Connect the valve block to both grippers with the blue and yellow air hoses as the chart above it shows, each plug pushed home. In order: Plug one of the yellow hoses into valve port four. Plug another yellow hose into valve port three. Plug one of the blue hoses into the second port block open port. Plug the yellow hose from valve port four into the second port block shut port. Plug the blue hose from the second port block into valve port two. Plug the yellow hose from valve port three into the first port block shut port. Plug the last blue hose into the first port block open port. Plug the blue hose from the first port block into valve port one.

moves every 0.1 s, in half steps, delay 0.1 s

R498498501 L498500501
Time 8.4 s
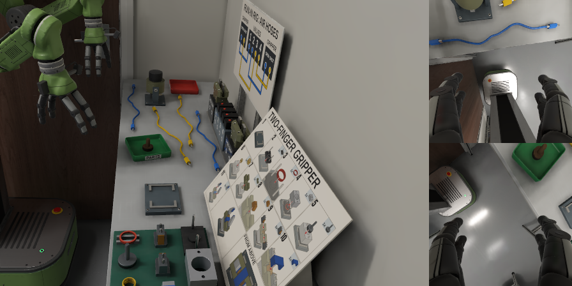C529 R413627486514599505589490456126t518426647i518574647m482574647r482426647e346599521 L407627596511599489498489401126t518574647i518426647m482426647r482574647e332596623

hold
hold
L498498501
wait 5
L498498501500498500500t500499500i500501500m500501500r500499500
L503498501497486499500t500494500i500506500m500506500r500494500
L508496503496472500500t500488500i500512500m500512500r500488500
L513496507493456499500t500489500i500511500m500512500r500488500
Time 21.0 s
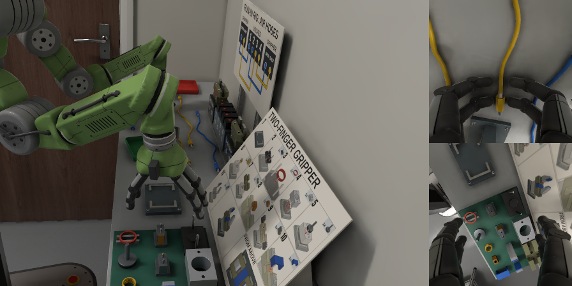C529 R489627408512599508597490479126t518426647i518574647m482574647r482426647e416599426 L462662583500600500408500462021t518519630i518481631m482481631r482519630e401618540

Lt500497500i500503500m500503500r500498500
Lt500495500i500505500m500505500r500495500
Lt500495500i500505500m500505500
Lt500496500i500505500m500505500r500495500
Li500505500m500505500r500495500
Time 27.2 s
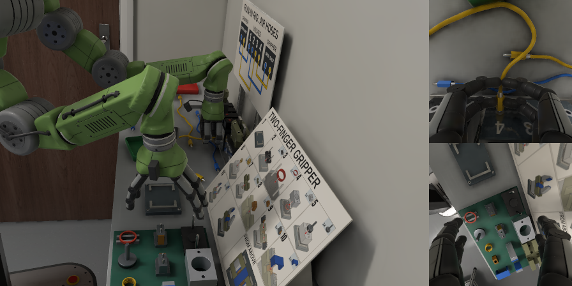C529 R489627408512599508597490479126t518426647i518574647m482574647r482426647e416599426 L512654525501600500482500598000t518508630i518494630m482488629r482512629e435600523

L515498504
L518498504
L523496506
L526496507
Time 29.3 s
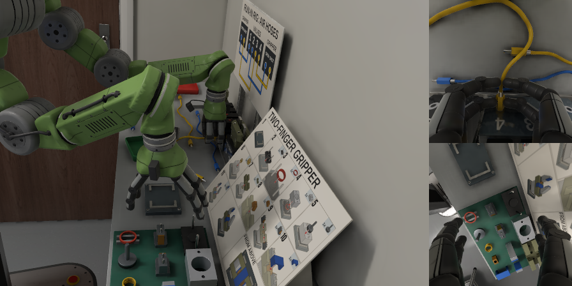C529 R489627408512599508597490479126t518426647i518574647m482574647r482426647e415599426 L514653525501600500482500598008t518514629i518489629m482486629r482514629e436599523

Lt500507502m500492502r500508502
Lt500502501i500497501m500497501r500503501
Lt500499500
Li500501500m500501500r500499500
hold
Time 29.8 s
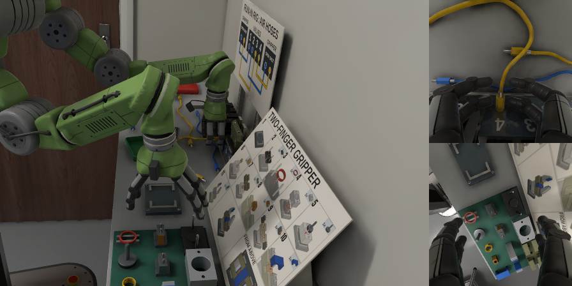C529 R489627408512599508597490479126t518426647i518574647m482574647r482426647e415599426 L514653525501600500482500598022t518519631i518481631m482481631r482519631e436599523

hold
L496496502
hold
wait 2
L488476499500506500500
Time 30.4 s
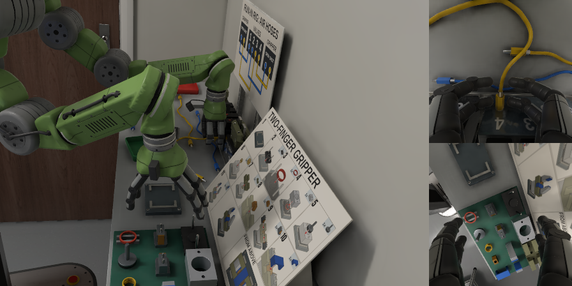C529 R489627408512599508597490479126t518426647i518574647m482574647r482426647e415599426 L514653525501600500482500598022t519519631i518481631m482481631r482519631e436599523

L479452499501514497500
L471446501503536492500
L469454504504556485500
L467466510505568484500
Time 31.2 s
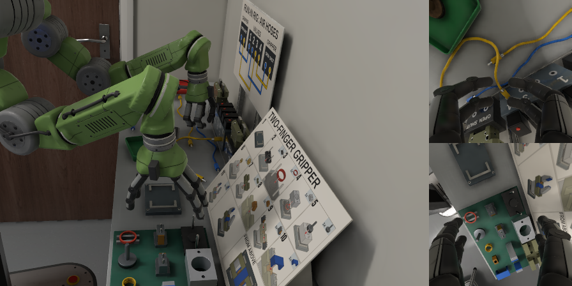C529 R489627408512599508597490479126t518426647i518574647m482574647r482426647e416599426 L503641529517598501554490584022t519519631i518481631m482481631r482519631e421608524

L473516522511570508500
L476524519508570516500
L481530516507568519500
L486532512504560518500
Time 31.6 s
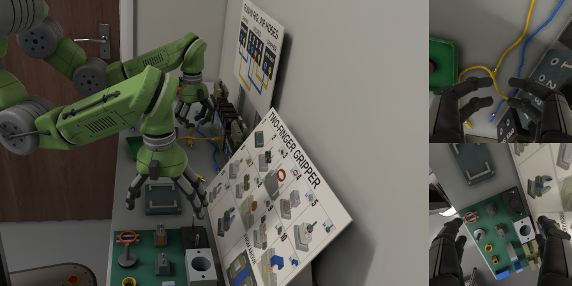C529 R489627408512599508597490479126t518426647i518574647m482574647r482426647e416599426 L499646533508600500588492547022t519519631i518481631m482481631r482519631e420607526

L488530508503550514500
L489526505501538511500
L491522504501526506500
L493518504499514503500
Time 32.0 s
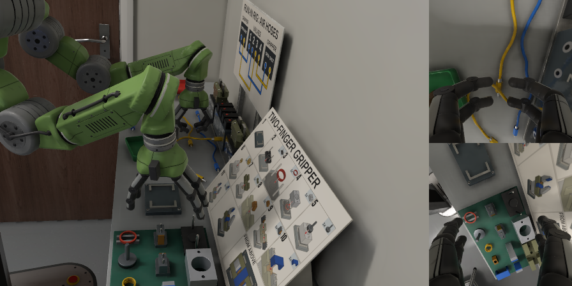C529 R489627408512599508597490479126t518426647i518574647m482574647r482426647e416599426 L497652534500600500598500519022t519519631i518481631m482481631r482519631e422606526

L495516503
L496510502
hold
hold
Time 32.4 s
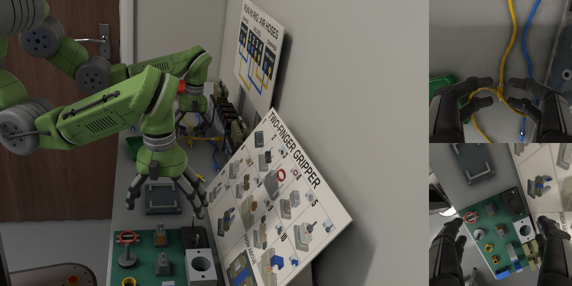C529 R489627408512599508597490479126t518426647i518574647m482574647r482426647e416599426 L496654535500600500598500517022t519519631i518481631m482481631r482519631e421607526

L495504521502504499500
L493512539502508499500
L494524537
L495530521
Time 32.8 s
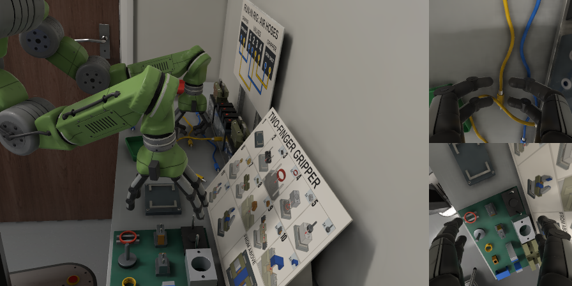C529 R489627408512599508597490479126t518426647i518574647m482574647r482426647e416599426 L496657540500600500599500514022t519519631i518481631m482481631r482519631e421608528

L497528508
L498522501
L500510487
L501504475
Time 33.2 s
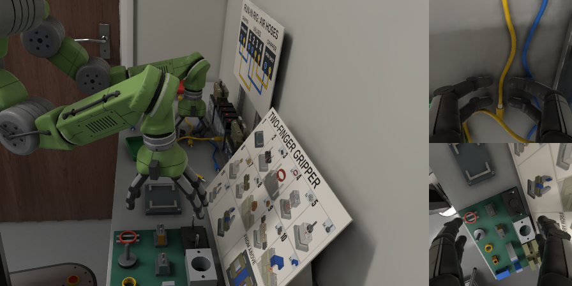C529 R489627408512599508597490479126t518426647i518574647m482574647r482426647e416599426 L496662540500600500599500514022t519519631i518481631m482481631r482519631e420609528

L501500470
L501500475
L501502484
L499504494
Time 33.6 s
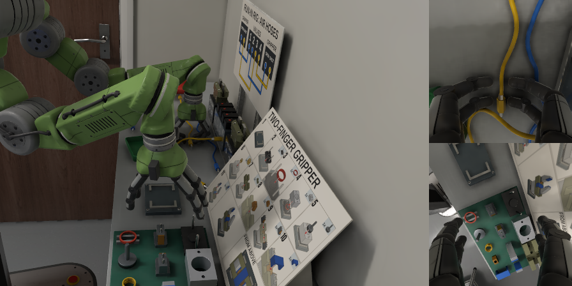C529 R489627408512599508597490479126t518426647i518574647m482574647r482426647e416599426 L496662535500600501599500514022t519519631i518481631m482481631r482519631e420609526

hold
hold
Lt500496500i500505500m500505500r500495500
hold
Lt500496500i500505500m500505500r500495500
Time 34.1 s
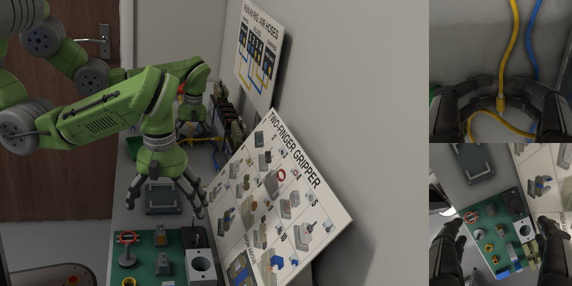C529 R489627408512599508597490479126t518426647i518574647m482574647r482426647e416599426 L496662535500600501599500514018t519517631i518483631m482483630r482517630e420609526

Lt500497500i500505500m500505500r500495500
Lt500497500i500505500m500505500r500495500
Lt500497500i500505500m500499500r500501500
Lt500496500i500505500m500499500r500501500
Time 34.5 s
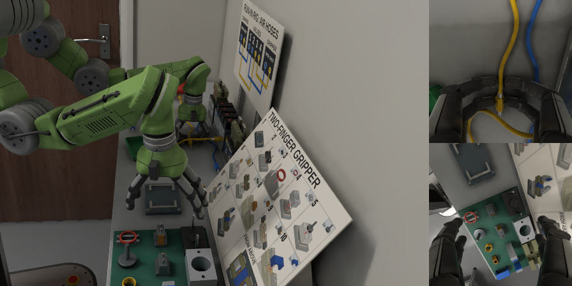C529 R489627408512599508597490479126t518426647i518574647m482574647r482426647e416599426 L496662535500600500599500514008t519513631i518489631m482486631r482513631e420609526

Lt500496500i500505500
Lt500496500i500505500
Lt500496500i500506500
Lt500500499i500501499r500499500
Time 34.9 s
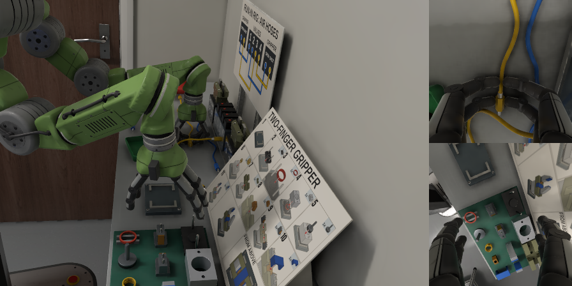C529 R489627408512599508597490479126t518426647i518574647m482574647r482426647e416599426 L496662535500600501599500514002t519510631i518492631m482485631r482515631e420609526

Lt500493495i500512492m500512494r500488494
Lt500485489i500522483m500523485r500477485
Lt500480485i500528476m500529478r500472478
Lm500527479
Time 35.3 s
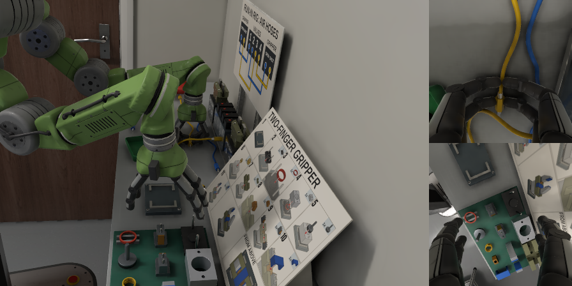C529 R489627408512599508597490479126t518426647i518574647m482574647r482426647e416599426 L496662535500600501599500514000t519509630i518493630m482487629r482511629e420609526

Lt500483488i500525480m500525483r500476483
Lt500484488i500524481m500523485r500478485
Lm500524485r500477485
Lt500483488i500525480m500524484r500476484
L497488504500498500500t500483487i500526479m500525483r500476483
L496464511500494500500m500526482r500475482
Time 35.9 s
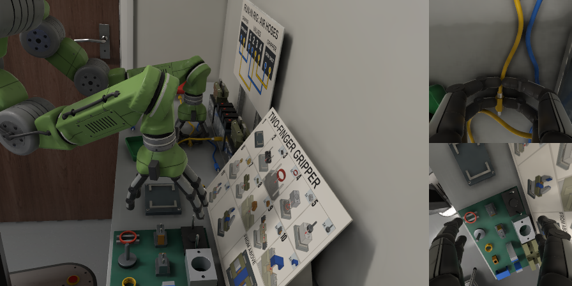C529 R489627408512599508597490479126t518426647i518574647m482574647r482426647e416599426 L496662535500600500599500514000t519509630i518494630m482488629r482511629e420609526

L498444514501476497500t500482486i500527478
L496440513501450493500i500527477m500527481r500474481
L496444509500432491500
L497448508500428491500m500527480r500474480
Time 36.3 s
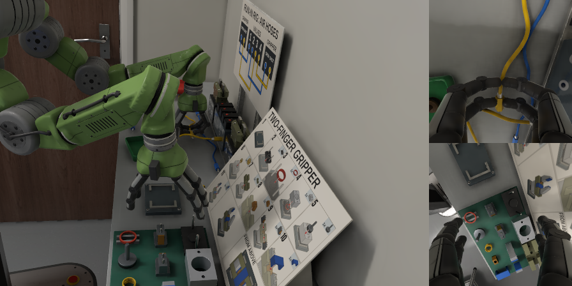C529 R489627408512599508597490479126t518426647i518574647m482574647r482426647e416599426 L496652538504600501593496537000t519508630i518494630m482488629r482511629e419608527

L499452507499428494500
L502456504494428496500
L509468496489428496500
L517486489485428501500
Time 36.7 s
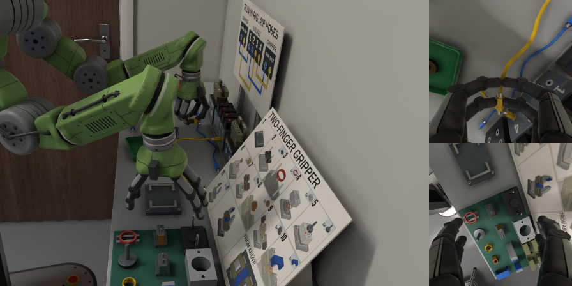C529 R489627408512599508597490479126t518426647i518574647m482574647r482426647e416599426 L497642539508600501561494579000t519508630i518495629m482488629r482511629e421607528

L520508486482428504500t500481486i500526478
L521524487479430506500
L520534490479436508500i500527478
L515534495482446509500
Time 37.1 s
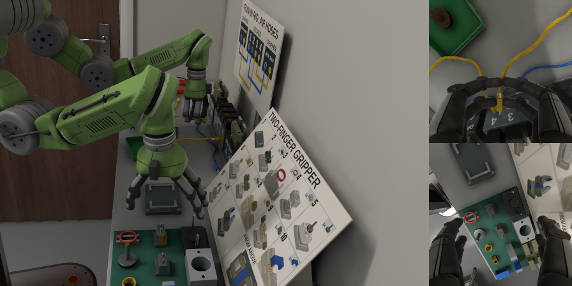C529 R489627408512599508597490479126t518426647i518574647m482574647r482426647e416599426 L501645536506599492515507599000t519509631i518495629m482488629r482511629e426606529

L512530496486456507500r500473480
L508526498489468505500
L506520499495480503500
L505516497
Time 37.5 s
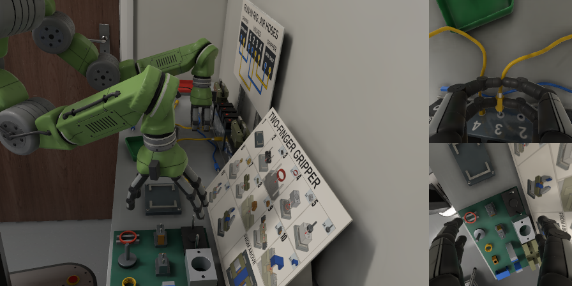C529 R489627408512599508597490479126t518426647i518574647m482574647r482426647e415599426 L504651535503599484485517598000t519509631i518495629m482488629r482511629e428605531

L504512498499498498500
hold
L498500501
hold
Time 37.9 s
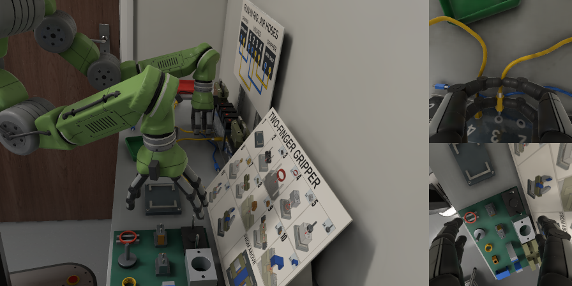C529 R489627408512599508597490479126t518426647i518574647m482574647r482426647e415599426 L505653534504599483483517597000t519509631i518495629m482488629r482511629e428606531

hold
L504500500
L511500499
L516498501
L517498503
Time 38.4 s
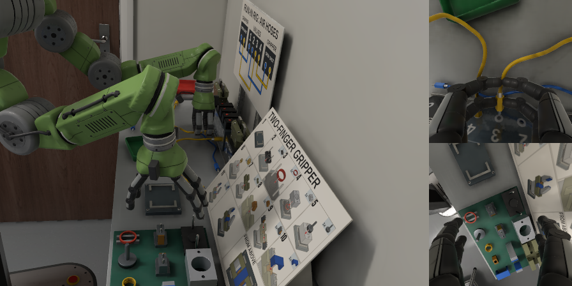C529 R489627408512599508597490479126t518426647i518574647m482574647r482426647e415599426 L507654534504599483483517597000t519509631i518495629m482488629r482511629e430604531

L518498504
L515498504
L510496502
L505496502
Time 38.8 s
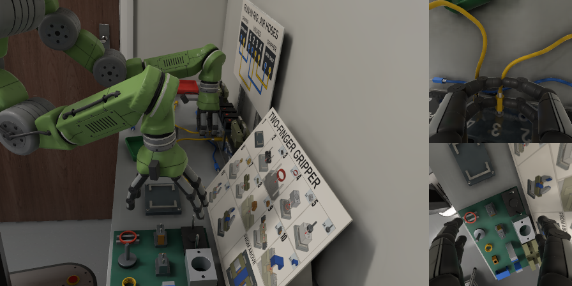C529 R489627408512599508597490479126t518426647i518574647m482574647r482426647e415599426 L510654535504599483483517597000t519509631i518495629m482488629r482511629e432602532

Lt500480484
hold
hold
L505496502
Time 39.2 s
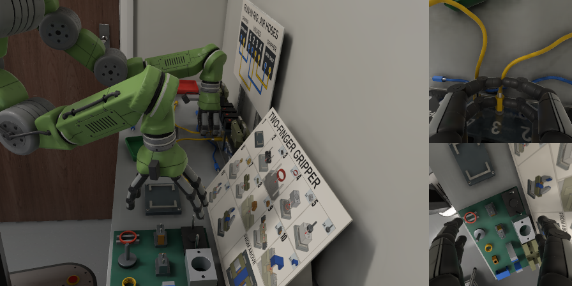C529 R489627408512599508597490479126t518426647i518574647m482574647r482426647e416599426 L510654535504598483483517597000t519509631i518495629m482488629r482511629e433602532

L511496504
L515496504
L521496505
L523496506
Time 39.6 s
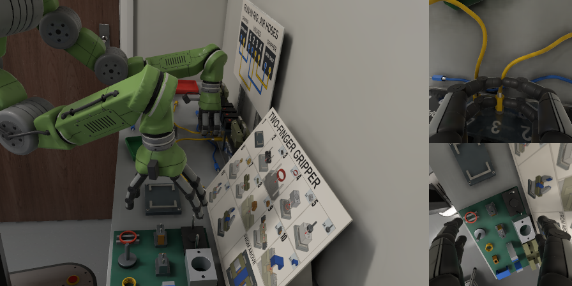C529 R488627408513599508597489479126t518426647i518574647m482574647r482426647e416599426 L511654535504598483483517597000t519509631i518495629m482488629r482511629e434600532

L522496504
L518496504m500528480
hold
hold
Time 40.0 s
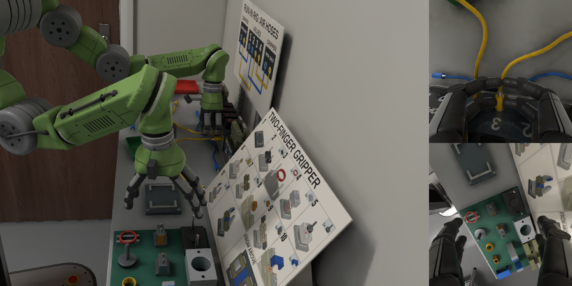C529 R488627408513599508597489479126t518426647i518574647m482574647r482426647e416599426 L512654535504598483483518597000t519509631i518495629m482488629r482511629e435599532

L510498502
L501498502
L496498502r500473479
L493498499
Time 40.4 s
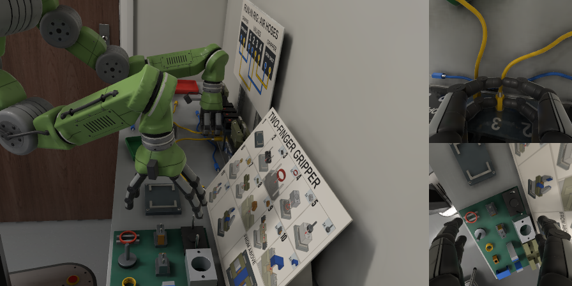C529 R489627408512599508597490479126t518426647i518574647m482574647r482426647e416599426 L512653535504598483483517597000t519509631i518495629m482488630r482511630e434600532

hold
hold
hold
Lt500482487i500524481m500525482r500475482
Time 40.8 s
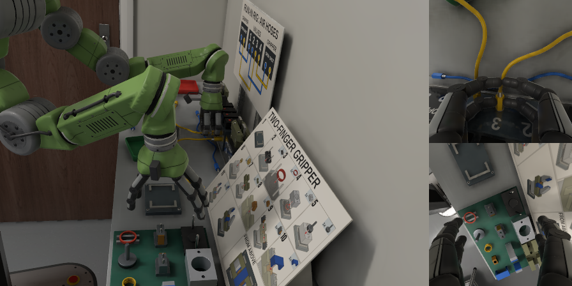C529 R489627408512599508597490479126t518426647i518574647m482574647r482426647e416599426 L512653535504599483484517597000t519509631i518495629m482488630r482511630e434601532

L497498499t500493493i500511491m500514491r500487491
Lt500505498i500493499m500499499r500502499
L498498501t500510500i500486501m500493501r500508501
Lt500510500i500485501m500492501r500509501
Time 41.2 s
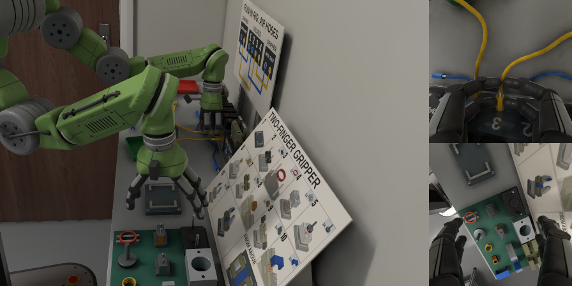C529 R489627408512599508597490479126t518426647i518574647m482574647r482426647e415599426 L512653535504599483483517597008t519514629i518489629m482486629r482513629e434600532

Lt500506501m500492501r500508501
Li500497501m500497501r500503501
hold
L496494500t500499500m500501500r500499500
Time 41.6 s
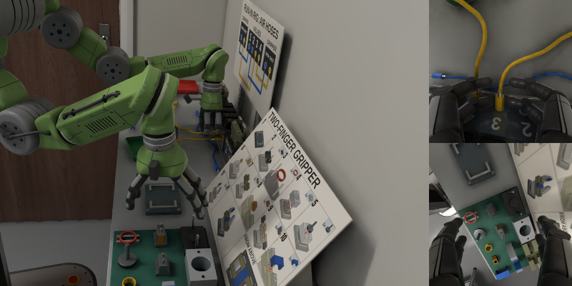C529 R489627408512599508597490479126t518426647i518574647m482574647r482426647e415599426 L512653535504599483483517597023t519520630i518480631m482480631r482520631e434600532

L490472503501500497500i500501500
L482446500504498494500
L477428471509498478500
L478426435517496462500
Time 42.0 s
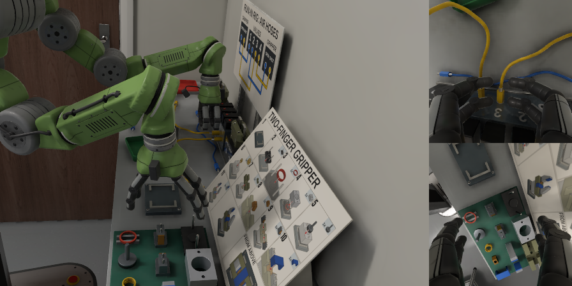C529 R489627408512599508597490479126t518426647i518574647m482574647r482426647e415599426 L510644534512598486484515597022t519519630i518481631m482481631r482520631e429604530

L488448401521496461500
L503478380521496470500
L515510374513496500500
L523530381505498529500
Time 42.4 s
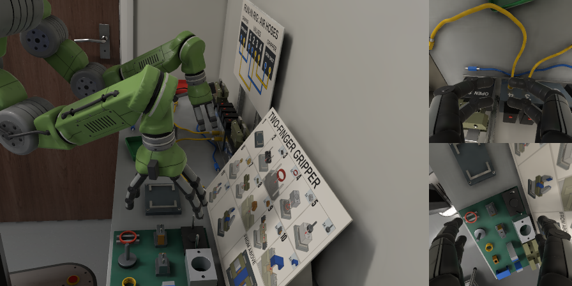C529 R489627408512599508597489479126t518426647i518574647m482574647r482426647e416599426 L510639511529596500483505598022t519519630i518481631m482481631r482519631e422609517

L521546409501500542500
L512556438497500539500
L501552466498500528500
L496542484498500514500
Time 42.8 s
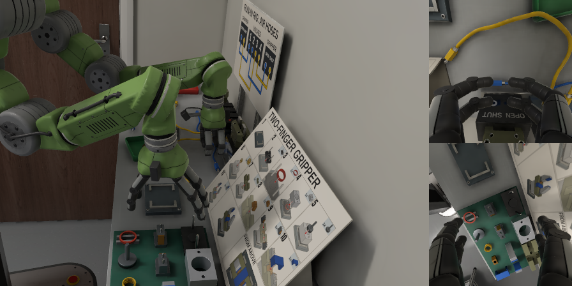C529 R490628408512599508597490479126t518426647i518574647m482574647r482426647e415599426 L514649497503600501482499598022t519519630i518481631m482481631r482519631e436598510

L493530495498500505500
L495518498
L498508501
L500504500
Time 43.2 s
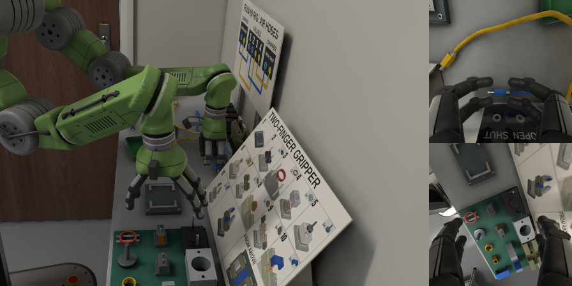C529 R489627408512599508597490479126t518426647i518574647m482574647r482426647e415599426 L513654496500600501482500598022t519519630i518481631m482481631r482519631e437597510

hold
hold
L496498502
hold
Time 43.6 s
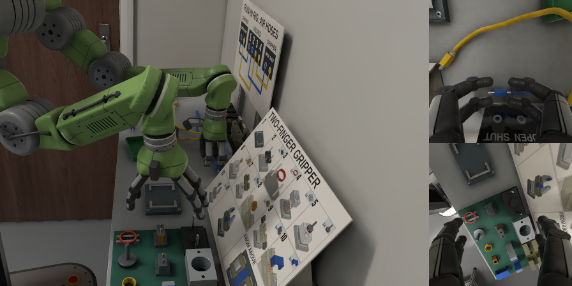C529 R489627408512599508597490479126t518426647i518574647m482574647r482426647e415599426 L513654496500600500482500598022t519519630i518481631m482481631r482519631e437597510

hold
hold
L504502503
L511504504
L519508506500498500500
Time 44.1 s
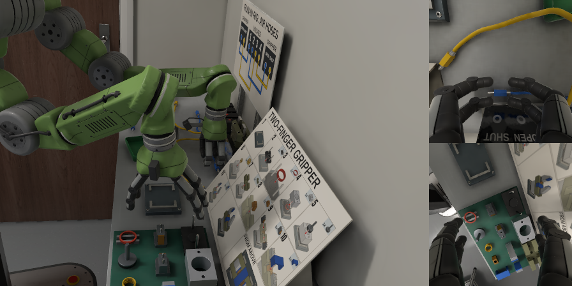C529 R489627408512599508597490479126t518426647i518574647m482574647r482426647e415599426 L514655496500600500482500598022t519519630i518481631m482481631r482519631e438596510

L521512507
L516516505
L509520504499498498500
L502522504
